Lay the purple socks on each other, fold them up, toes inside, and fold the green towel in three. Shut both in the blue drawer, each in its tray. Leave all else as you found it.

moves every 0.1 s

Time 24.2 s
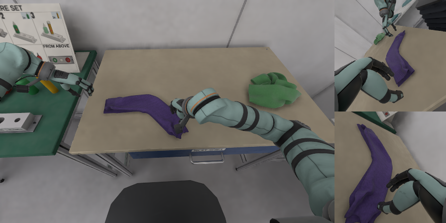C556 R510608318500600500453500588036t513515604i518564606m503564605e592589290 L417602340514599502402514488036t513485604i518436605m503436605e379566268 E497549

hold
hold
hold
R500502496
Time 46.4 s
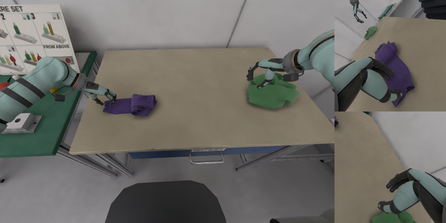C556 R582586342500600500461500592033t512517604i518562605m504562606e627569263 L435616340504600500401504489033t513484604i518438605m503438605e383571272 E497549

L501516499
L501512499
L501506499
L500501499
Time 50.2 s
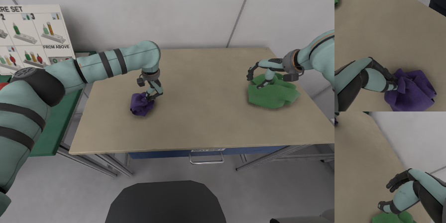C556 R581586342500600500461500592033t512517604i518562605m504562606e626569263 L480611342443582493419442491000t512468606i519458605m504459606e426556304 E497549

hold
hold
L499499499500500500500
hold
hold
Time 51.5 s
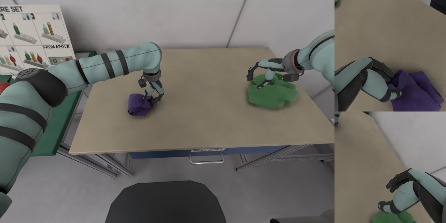C556 R581586342500600500461500592033t512517604i518562605m504562606e626569263 L481612342443582493419442491028t513481604i518440605m503440605e427556304 E497549

hold
hold
L500498499
L502497499
L505491499500500499500
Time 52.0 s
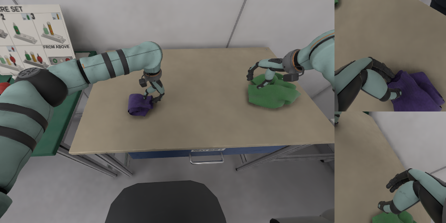C556 R581586342500600500461500592033t512517604i518562605m504562606e626569263 L482611342443582493419443491027t513481605i518441605m503441605e427556304 E497549

L507484499500500497500
L505477499501500493500
L499471499502500488500
L492470498502499485500
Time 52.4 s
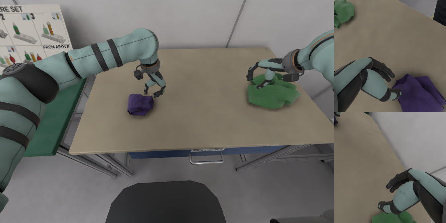C556 R581586342500600500461500592033t512517604i518562605m504562606e626569263 L484601342454589495412454489027t513481605i518441605m503441605e424553304 E497549

L486473497502498485500
L480479495502495486500
L475484492503491489500
L471489490503488492500
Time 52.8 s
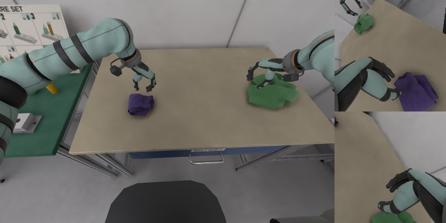C556 R582586342500600500461500592033t512517604i518562605m504562606e626569263 L476593340473596496406472479027t513481605i518441605m503441605e408553299 E497549

L468492488502485493500
L466493487502483494500e463503475
L466493487503483494500
L467493488503484494500
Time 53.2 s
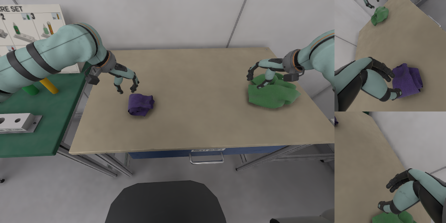C556 R582586342500600500461500592033t512517604i518562605m504562606e626569263 L462590335484599495413483455027t513481605i518441605m503441605e391553287 E497549

L467493488503484494500
L467493487503484495500
L468493487502484495500
L468493488502484494500
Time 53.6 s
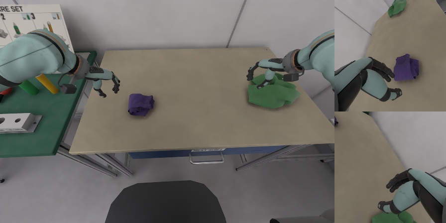C556 R582586342500600500461500592033t512517604i518562605m504562606e627569263 L448587330493600497425493434027t513481605i518441605m503441605e378550272 E497549

L469494488503484494500
L473494489503486495500
L480495492501490497500
L489497495500494498500
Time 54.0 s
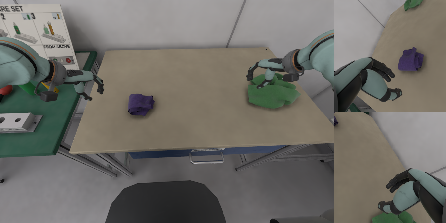C556 R582586343500600500461500592033t512517604i518562605m504562606e627569263 L438586327500600500439500421027t513481605i518441605m503441605e370545258 E497549

L496499498
L499499499
hold
hold
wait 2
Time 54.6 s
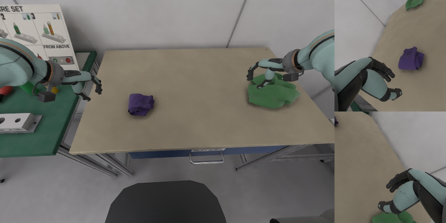C556 R582586343500600500461500592033t512517604i518562605m504562606e627569263 L437586326500600500440500420027t513481605i518441605m503441605e370544257 E497549

L501498499
hold
hold
hold
B499497500
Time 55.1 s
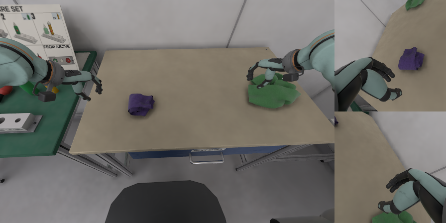C556 R582586343500600500461500592033t512517604i518562605m504562606e627569263 L437586326500600500439500420027t513481605i518441605m503441605e370544257 E497549

B498489500
B497478500
B495466500
B493456500
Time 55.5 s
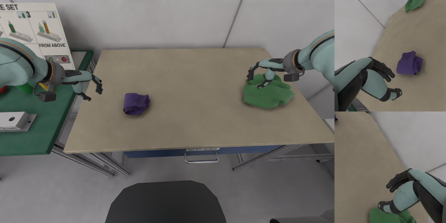C556 R583585342501600500461500592033t512517604i518562605m504562606e629569262 L439586326501600500439500420027t513481605i518441605m503441605e372544257 E497549

B492448500
B491441500
B490437501
B490437501
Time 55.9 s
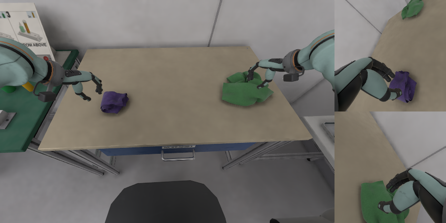C556 R582586343500600500461500592033t512517604i518562605m504562606e627569263 L438586326500600500439500420027t513481605i518441605m503441605e370544257 E497549

B491438500
L499499499 B491441500
B492447500
B493455500
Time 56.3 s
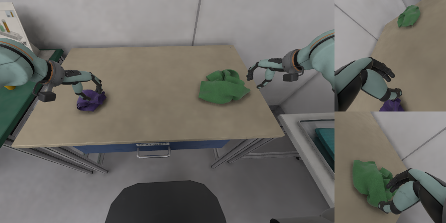C556 R581586343500600500461500592033t512517604i518562605m504562606e625569263 L437585326500600500439500420027t513481605i518441605m503441605e369544257 E497549

B495464500
B496475500
B498488500
hold
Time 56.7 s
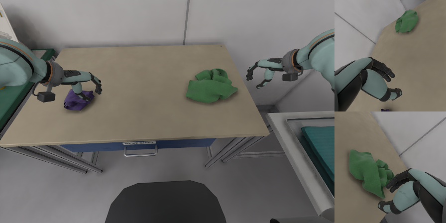C556 R581586343500600500461500592033t512517604i518562605m504562606e624569264 L436585326500600500440500420027t513481605i518441605m503441605e368544257 E497549

hold
hold
hold
hold
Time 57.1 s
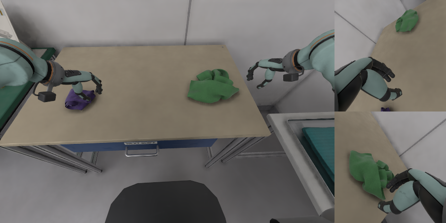C556 R582585343500600500461500592033t512517604i518562605m504562606e627569263 L438586326501600500439500420027t513481605i518441605m503441605e371544257 E497549

hold
hold
hold
R499500501t500497500i500503500m500503499 L506500503t500503500i500497500m500497500
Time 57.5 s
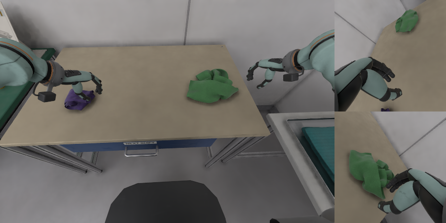C556 R582586343500600500461500592033t512517604i518562605m504562606e626569263 L437586326500600500439500420027t513481605i518441605m503441605e370544257 E497549

R500502503500501500500 L517502507500501500500t500509500i500491500m500491500
R502505505500502500500m500502500 L529505512500503500500t500509500i500491500m500491500
R502508507500503500500 L537506517500503500500
R502509509500503500500 L542507519501503500500
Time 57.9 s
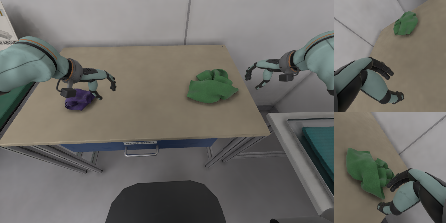C556 R582588345500600500464500593038t512514604i518565605m504565605e625571264 L449588332500600499437499422043t513489605i518432605m503432605e376550269 E497549

R502508509500503500500 L544507520501504500500
R501508508501503500500 L545507520501504500500
R502508508501503500500 L545507519501503500500
R502508509500502500500 L545507519501503499500
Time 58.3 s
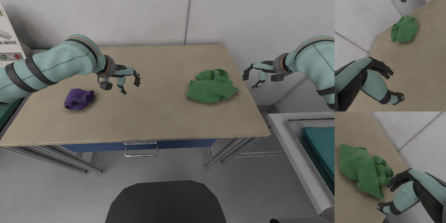C556 R583593349500600500468500595038t512514604i518565605m504565605e623573266 L468592341500600499433499426045t513490605i518432605m503431605e390557286 E497549

R501508509500502500500 L545508520501504499500
R501508509501503500500 L544508521501504500500
R501508509501503500500 L544507521501503500500
R501508508500503499500 L544507520501503499500
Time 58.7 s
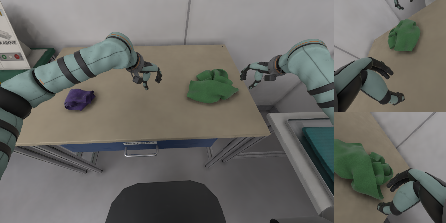C556 R584597354500600500472500596038t512514604i518565605m504565605e621576268 L488596350499600499429499430045t513490605i518431605m503431605e408561297 E497549

R501508508500503499500 L544508520501503499500
R501508509501503500500 L544508520502504499500
R501509509501503500500 L544507520502504499500
R500508508500503500500 L544507520501503499500
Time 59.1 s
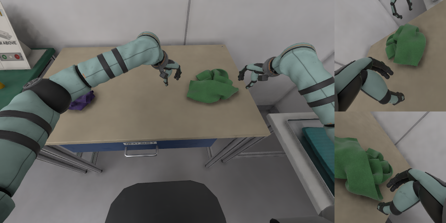C556 R584602358500600500476500597038t512514604i518565605m504565605e618578271 L508600360500600499425499434045t513490605i518431605m503431605e430562303 E497549

R500507508500503500500 L544507520501503499500
R501508509500503500500 L542507520502503500500
R500507508500503499500 L539506519502503500500
R500505505501502499500 L530504514501502499500
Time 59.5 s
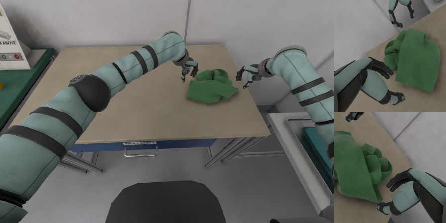C556 R585606362500600499481501598038t512514604i518565605m504565605e615580273 L527604369499600499421499438045t513490605i518431605m503431605e456560303 E497549

R500502503501501500500 L520503508501501499500
R499500501 L508501503
L500499500502500500500
hold
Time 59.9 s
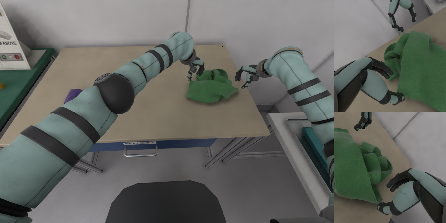C556 R585607364500600500481500598038t512514604i518565605m504565605e614581274 L532605372500600499421499439045t513490605i518431605m503431605e470556300 E497549

hold
hold
hold
L498498496
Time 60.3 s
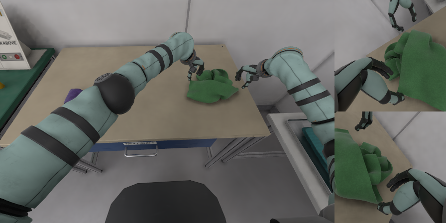C556 R585607364500600500481500598038t512514604i518565605m504565605e614581274 L532605372500600500421500439045t513490605i518431605m503431605e470556300 E497549

L498497495
L497497496
hold
hold
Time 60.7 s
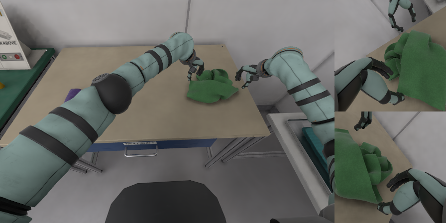C556 R585607364500600500481500598038t512514604i518565605m504565605e614581274 L532605371500600500421500439045t513490605i518431605m503431605e468556300 E497549

hold
R500501499 L498502498501500499500t500503500i500497500m500497500
R499506500 L498506498501500498500
R498512501e493510501 L498512498502500497500t500503500e495506501
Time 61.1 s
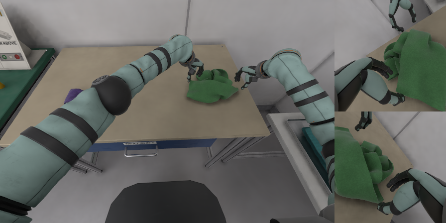C556 R585610364500600500481500598038t512514604i518565605m504565605e614582274 L532607372502600501421502439050t513492605i518429605m503429605e467558300 E497549

R499516501e492512500 L498517499503500496500e492510500
R499517501 L497519500504500495500e494514499
R499517501 L497518499504500495500
R500513500 L498513498503500496500
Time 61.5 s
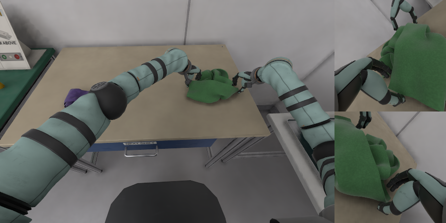C556 R585618365500600500481500598038t512514604i518565605m504565605e612586273 L532616372508599506421510439051t513493605i518429605m503429605e463563300 E497549

R499508499 L498508498
R499503499 L498503498501500499500
L499500497
hold
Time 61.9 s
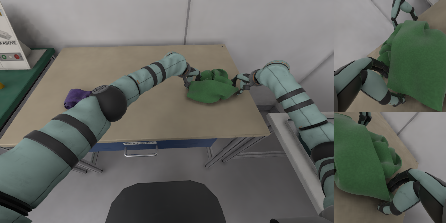C556 R585620365500600500481500598038t512514604i518565605m504565605e611587273 L532618373510599508421512440051t513493605i518429605m503429605e463565300 E497549

R499498499
hold
hold
hold
R499498500i500500501
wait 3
Rt500505500i500494500m500495500 Lt500495500i500505500m500505500
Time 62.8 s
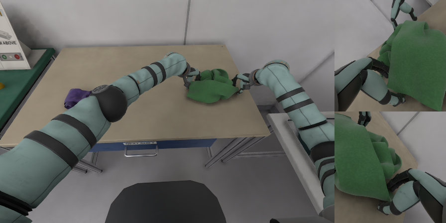C556 R585620365500600500481500598038t512514604i518565606m504565605e611587273 L532618373510599508421512440051t513493605i518429605m503429605e463565300 E497549

Ri500493499
Ri500493499m500495500 Lt500495500i500505500
Rt500504500i500493500m500495500 Lt500495500i500505500m500505500
Rt500504500m500495500 Li500505500m500505500
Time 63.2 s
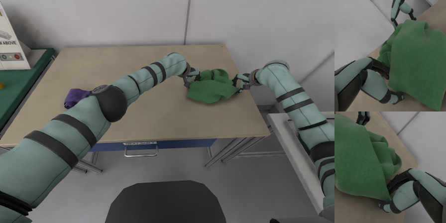C556 R585620365500600500481500598027t512519604i518557605m504559605e611587273 L532618373510599508421512440041t513488605i518434605m503434605e463565300 E497549

Ri500496500m500495500 Lt500496500i500505500m500505500
Rt500504500i500494500m500495500 Lt500496500i500505500m500505500
Rt500504500i500494500m500495500 Lt500496500i500505500m500505500
Rt500504500i500494500m500495500 Lt500496500i500506500m500505500
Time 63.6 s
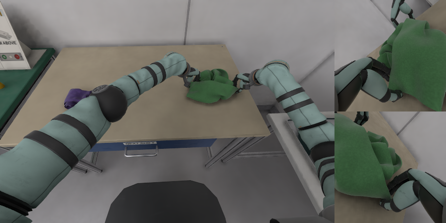C556 R585620365500600500481500598016t513523604i518551606m504553605e611587273 L532618373510599508421512440030t513483605i518440605m503440605e463565300 E497549

Rt500504500i500493500m500495500 Lt500495500i500506500m500505500
Rt500504500i500493500m500494500 Lt500495500i500506500m500505500
Rt500505500i500493499m500494500 Lt500495500i500506500m500505500
Rt500505500i500492498m500494500 Lt500495500i500506500m500505500
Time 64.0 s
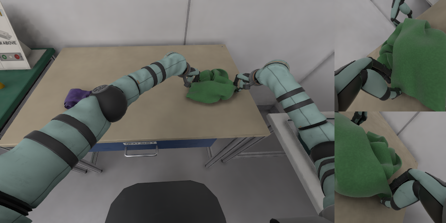C556 R585620365500600500481500598006t513527605i518544606m504547606e611587273 L532618373510599508421512440019t513478605i518447606m503446605e463565300 E497549

Rt500505500m500494499 Lt500495500i500506500m500505500
Rt500507500m500493499 Lt500495500i500506500m500505500
Rt499503499i500498499 Lt500495500i500507500m500505500
R498494499t500513496i499492497m500494497 L498493498t500495500i500507499m500505500
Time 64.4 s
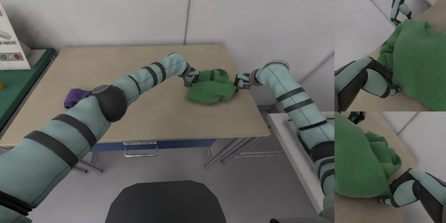C556 R585620365500600500481500598002t514527606i518541605m503543607e611587273 L532618373510599508421512440007t513473605i518453606m503452605e463565300 E497549

R496486499t501523491i498486493m501492495 L496485499t500494500i500508498m500505500
R494473500t502530487i497482491m501491494 L493473499t500494500m500505500
R491459501 L490460499t500493500m500505500
R486451502501500501500 L485452500500498498500t500492499m500505500
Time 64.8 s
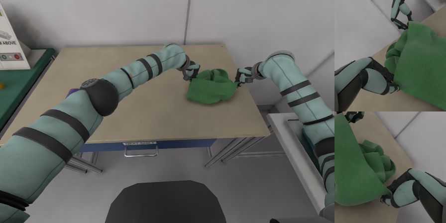C556 R583609366500600500481500598000t513529605i518540605m504540605e612583276 L530607373509599508421512440000t513470606i518457606m503457606e457561303 E497549

R482450504503499502500m500492496 L479450501501495497500t500491498m500502499
R477452506505498504500 L472453501502492495500t501481493i498511495m501506497
R471454508507497506500 L466455501503489493500t502473488i497517492m501508495e455483504
R468456509509497507500 L463457502504487492500t503471486i497519491m501509495
